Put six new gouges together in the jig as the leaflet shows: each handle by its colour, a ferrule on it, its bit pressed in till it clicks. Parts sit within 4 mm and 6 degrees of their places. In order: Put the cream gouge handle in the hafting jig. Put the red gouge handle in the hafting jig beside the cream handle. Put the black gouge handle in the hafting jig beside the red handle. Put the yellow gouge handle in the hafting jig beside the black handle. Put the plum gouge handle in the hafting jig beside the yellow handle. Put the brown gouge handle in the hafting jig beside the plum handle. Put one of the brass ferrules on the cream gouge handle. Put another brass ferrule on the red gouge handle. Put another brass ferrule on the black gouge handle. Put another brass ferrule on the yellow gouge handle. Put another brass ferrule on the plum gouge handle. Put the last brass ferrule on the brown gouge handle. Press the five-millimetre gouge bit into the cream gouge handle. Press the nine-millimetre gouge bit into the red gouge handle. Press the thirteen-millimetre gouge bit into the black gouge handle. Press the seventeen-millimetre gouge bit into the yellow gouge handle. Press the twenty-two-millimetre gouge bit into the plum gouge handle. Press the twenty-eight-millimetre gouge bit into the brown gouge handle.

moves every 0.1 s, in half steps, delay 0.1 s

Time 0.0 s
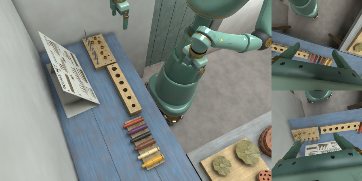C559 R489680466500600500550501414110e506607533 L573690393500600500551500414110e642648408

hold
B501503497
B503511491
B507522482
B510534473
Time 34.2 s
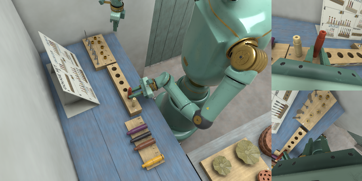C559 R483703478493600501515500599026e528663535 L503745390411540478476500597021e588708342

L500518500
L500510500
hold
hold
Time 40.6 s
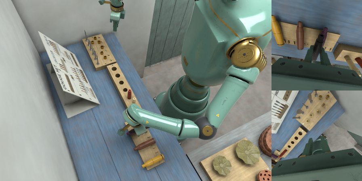C559 R483703478493600501515500599026e528663535 L518743343515598509459498591023e580688322

L482450553491504535500
L480448553491506535500
L480448555491506535500
L482448553489504534500
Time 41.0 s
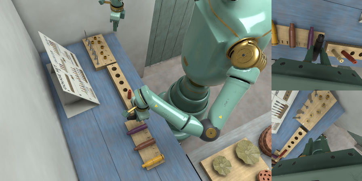C559 R483703478493600501515500599026e528663535 L513732354490599501463495593023e583689321

L482450553489504534500
L482452553489506534500
L480460553489506534500
L482468553489506534500
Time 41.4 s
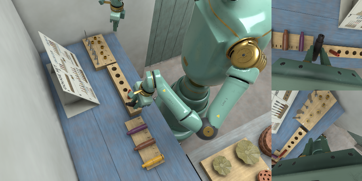C559 R483703478493600501515500599026e528663535 L509722365465593493468495594023e581690324

L482476553491504535500e496528532
L482480553490504537500e499532535
L482482553488504536500
L484484554489506534500
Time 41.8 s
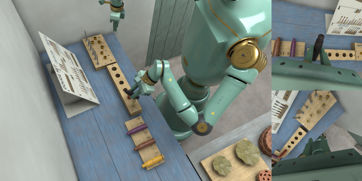C559 R483703478493600501515500599026e528663535 L505716377442581487472495596023e579696330

L484486554489506534500
L486488554490506537500
L486490554490504537500
L486498554488504536500
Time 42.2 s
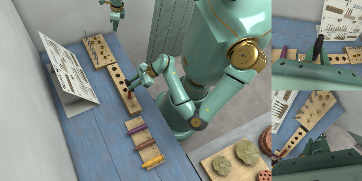C559 R483703478493600501515500599026e528663535 L502714388423562484477497597023e578700337

L488530546490506530500
L490562537494506523500
L493576525495504517500
L498570516497502512500
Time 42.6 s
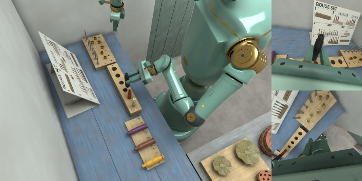C559 R483703478493600501515500599026e528663535 L499720398411543483480499598023e577702342

L499554510498502506500
L500534506499500504500
L499514502
hold
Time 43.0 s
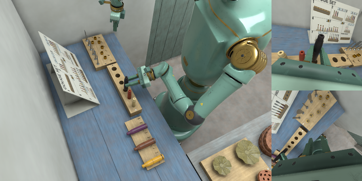C559 R483703478493600501515500599026e528663535 L498731401408536483481500598023e578705345

L501500498
hold
hold
hold
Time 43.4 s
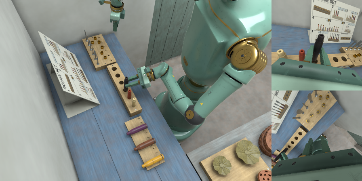C559 R483703478493600501515500599026e528663535 L498732401408536482481500598023e578705345

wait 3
L498504506
L497508510498500499500
L497510512
L497510510498500499500
L498514506
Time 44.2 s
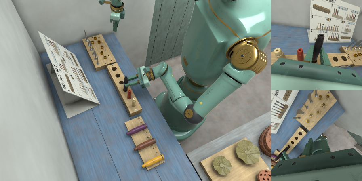C559 R483703478493600501515500599026e528663535 L497733402409536482481501598023e577705347

L499514504
L501510502
hold
hold
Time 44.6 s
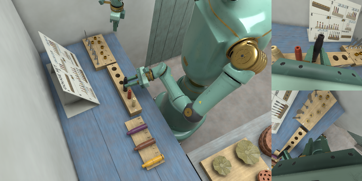C559 R483703478493600501515500599026e528663535 L497736403409536482481501598023e577706348

hold
L501502498
L499506498
L500510500
L500514500
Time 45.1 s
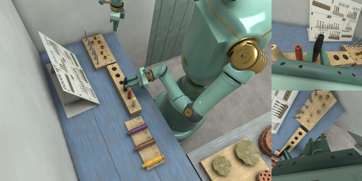C559 R483703478493600501515500599026e528663535 L497737403409536482481501598023e577706348

L502526501
L500534500
L500534500
L500532500
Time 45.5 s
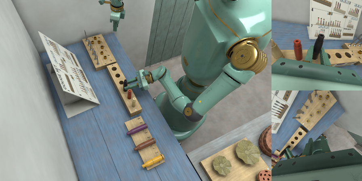C559 R483703478493600501515500599026e528663535 L497743403409536482481501598023e578707349

L500522500e495498503
L502514501
hold
hold
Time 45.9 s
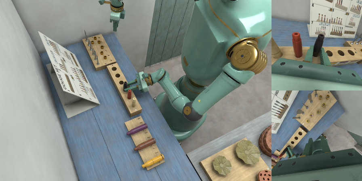C559 R483703478493600501515500599026e528663535 L497747403409536482481501598023e577707350

hold
L500500500500500500514
L500500500500500500508
hold
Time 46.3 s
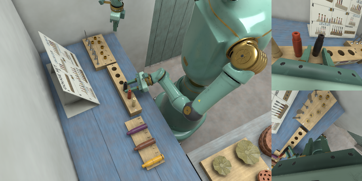C559 R483703478493600501515500599026e528663535 L497747403409536482481501598037e577707351

L500500500
L504492499
L510478501
L520458503
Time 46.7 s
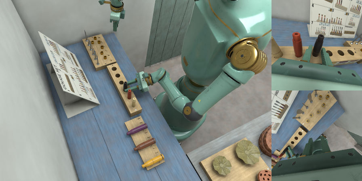C559 R483703478493600501515500599026e528663535 L498746403409536482481501598031e577707350

L528438505
L531426494501500496500
L527422474503498488500
L522438448506496479500
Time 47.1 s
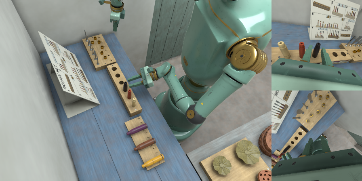C559 R483703478493600501515500599026e528663535 L503735403409538482481501598031e580707347

L519464428510494471500e515476442
L517488418511494468500
L518500414511494466500
L520506414512494464500
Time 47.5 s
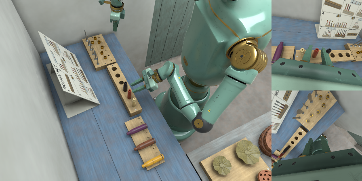C559 R483703478493600501515500599026e528663535 L508726388420558483478498597031e584703335

L520510416512494464500
L520512416512494464500
L522516415512494464500
L522518415512494464504
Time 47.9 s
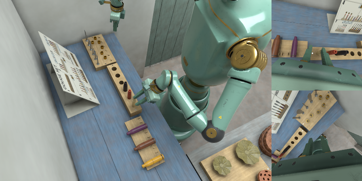C559 R483703478493600501515500599026e528663535 L512728370439578487473496596031e589694322

L524524417512494464500
L524528417512494464497
L524530417511494466500
L524530415512496464500
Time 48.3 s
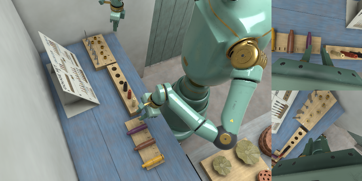C559 R483703478493600501515500599026e528663535 L518733352461592492468495595031e594684312

L524528417512496464500
L523526419511494466500
L524526417509494465500
L524526417510496463500
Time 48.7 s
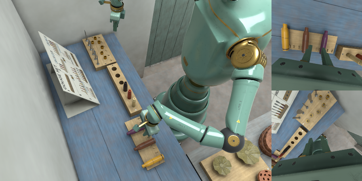C559 R483703478493600501515500599026e528663535 L523739335486599500463495593031e597678308

L523526419512496464504
L523524419511494466500
L523524419509494465500
L522522423509496467500
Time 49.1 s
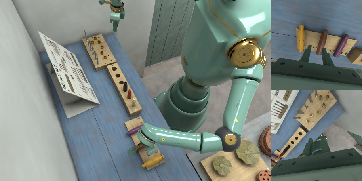C559 R483703478493600501515500599026e528663535 L528745317512599509459497591035e593676308

L518518430508496471500
L514514446506496477500
L509508465502498484503
L507504481500500492500
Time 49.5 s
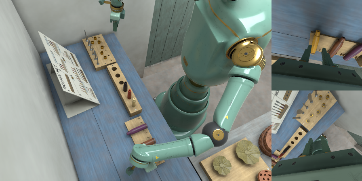C559 R483703478493600501515500599026e528663535 L532749304530594517456498590035e583677313

L504502493499500498494
hold
hold
hold
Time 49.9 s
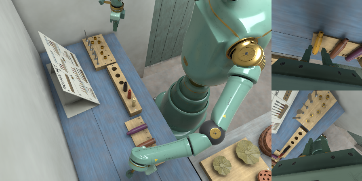C559 R483703478493600501515500599026e528663535 L532749303532593516456499590032e580677315

hold
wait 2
L503512503
L506526508
L510536509500502500500
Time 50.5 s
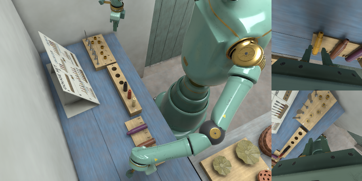C559 R483703478493600501515500599026e528663535 L532751304532593516456500590032e581678315

L513540507
L513534505
L509524504
L503512503
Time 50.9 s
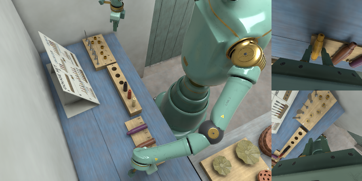C559 R483703478493600501515500599026e528663535 L535758305532593516456500590032e581681316

hold
hold
L500498500500500500468
hold
L500500500
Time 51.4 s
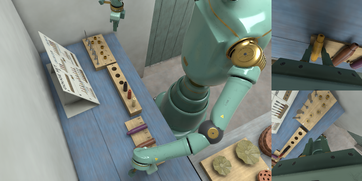C559 R483703478493600501515500599026e528663535 L535759305532593516457500590030e581682317

hold
L500496500
L500484500
L499468504499500502500
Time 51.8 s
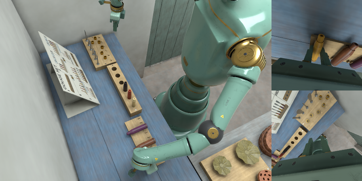C559 R483703478493600501515500599026e528663535 L535759305532593516457500590024e581682317

L493450521498502508500
L485440542495502517500
L477444564493504525500
L470452583492504531500
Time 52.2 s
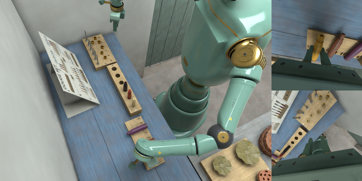C559 R483703478493600501515500599026e528663535 L532748311524596512458499591024e588678311

L466456590493506535500
L464454590493506535500
L464454590493506535500
L464456590491506535500
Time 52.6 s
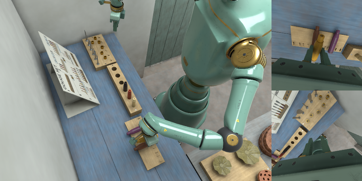C559 R483703478493600501515500599026e528663535 L525738330500600504463496593024e594676308

L464456590491506535500
L464452590490506537500
L464452590490506537500
L466452590490506537500
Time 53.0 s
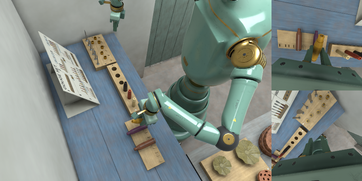C559 R483703478493600501515500599026e528663535 L517729348474596497468494595024e592677309

L467452588491506535500
L465452588491506535500
L464458590490506537500
L466468590490506537500
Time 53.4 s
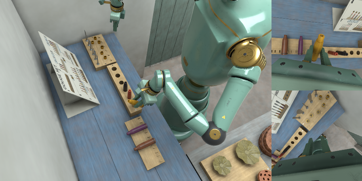C559 R483703478493600501515500599026e528663535 L509719367450586492474494596024e584682316

L469476589490506537500
L468482591490506537500
L468486591490506537500
L468490591490506537500
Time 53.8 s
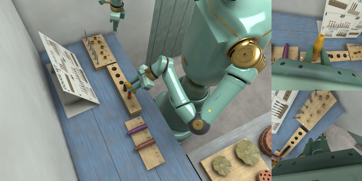C559 R483703478493600501515500599026e528663535 L502714386429569488479495598024e575691328

L470496591488506536500
L471504588489508534500
L475528578492508531500
L479556565493506527500
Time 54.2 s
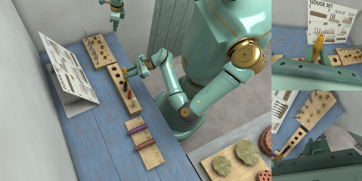C559 R483703478493600501515500599026e528663535 L495714405413548487484498599024e568697344

L486574544495504517500
L494574523497502510500
L497558510499502504500
L499538504
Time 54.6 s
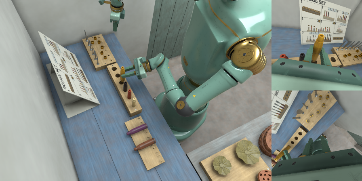C559 R483703478493600501515500599026e528663535 L493728414408536487486499599024e567700353

L500520500
L501508498498500499500
hold
hold
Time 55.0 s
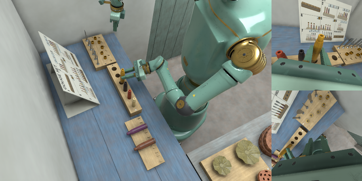C559 R483703478493600501515500599026e528663535 L493732414408536487486500599024e567701354

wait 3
L497504503
L496508507
L496510509
L494512509
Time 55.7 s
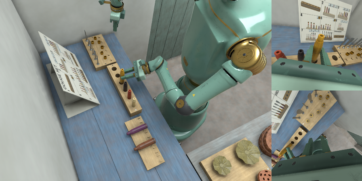C559 R483703478493600501515500599026e528663535 L492732415408536487486500599024e567701355

L497514505
L499514502
hold
L500502500
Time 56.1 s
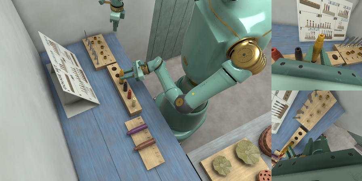C559 R483703478493600501515500599026e528663535 L491736416408536487486500599024e567702357

hold
hold
L500502500
L500506500
L500510500
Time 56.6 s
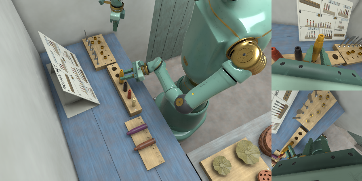C559 R483703478493600501515500599026e528663535 L491736416408536487486500599024e567702357

L500516500
L502526501e497498505
L500540500e498500508
L498536499
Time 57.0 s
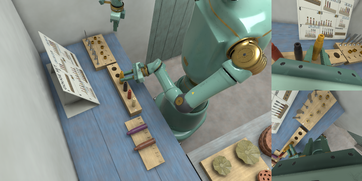C559 R483703478493600501515500599026e528663535 L491741416408536487486500599024e567702358

L500530500
L500522500
L500514500
hold
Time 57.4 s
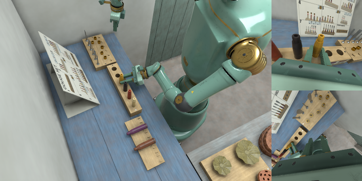C559 R483703478493600501515500599026e528663535 L491747416408536487486500599024e567703360

hold
hold
L500502500500500500515
L500502500500500500508
hold
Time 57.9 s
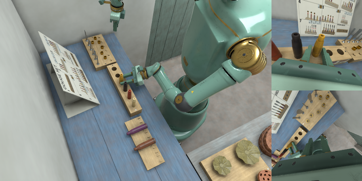C559 R483703478493600501515500599026e528663535 L491747416408536487486500599039e567703360

hold
L504490499
L512476501
L520458501
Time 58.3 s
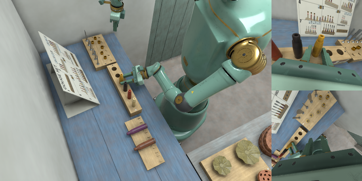C559 R483703478493600501515500599026e528663535 L491746416408536487486500599032e567703360

L528436503
L530420497501498496500
L523412481503498488500e502490468
L515428465505496481500e500486461
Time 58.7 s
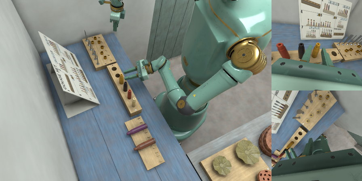C559 R483703478493600501515500599026e528663535 L497732416409539487486500599032e569703355

L509460449507494473500
L507490442509494467500
L508504438510494463500
L510508438510494463500
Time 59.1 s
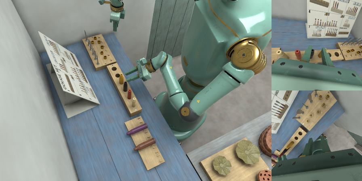C559 R483703478493600501515500599026e528663535 L500725405419558488483497598032e571700346

L510510438509492465500
L510510438511492466500
L510510438512494464500
L510508438510494463504
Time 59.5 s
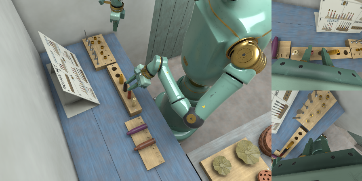C559 R483703478493600501515500599026e528663535 L502727392437577490477494597032e573697338

L512508439510494463500
L512508439510494463497
L512506439510494463500
L513506441510492463500
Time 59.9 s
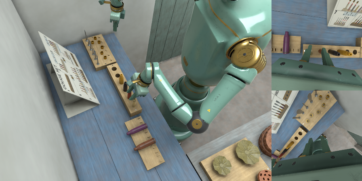C559 R483703478493600501515500599026e528663535 L504729379460592494471494596034e574692330

L513506441510492463500
L513512441509494465500
L514520440511494466500
L514532440512494464500
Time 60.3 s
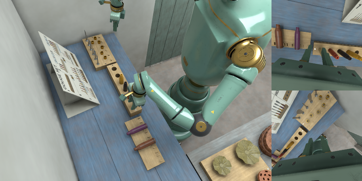C559 R483703478493600501515500599026e528663535 L507731367485599501465494594034e573686325

L512542439510494463500
L511548441509494465500
L513550441509494465500
L512548445509494467504
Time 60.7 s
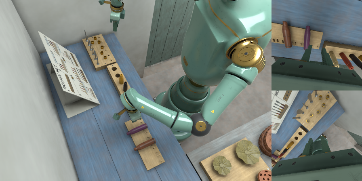C559 R483703478493600501515500599026e528663535 L510740354512599509460496591034e572684325

L511540451508494471500
L508530463506496479500
L505520474502498486497
L504512486500500492500
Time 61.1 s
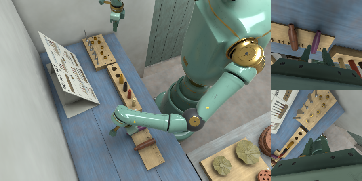C559 R483703478493600501515500599026e528663535 L512748345530594516456499590037e567684330

hold
hold
hold
hold
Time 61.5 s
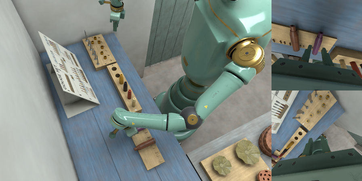C559 R483703478493600501515500599026e528663535 L512749344533593516456500590035e565684331

hold
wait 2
L505512503
L509526506
L512536509
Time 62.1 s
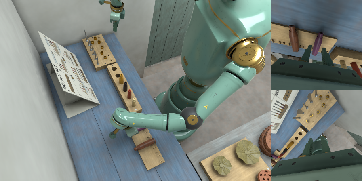C559 R483703478493600501515500599026e528663535 L513751344533593516456500590035e565684332

L514540510
L513534507
L509524504
L504512501
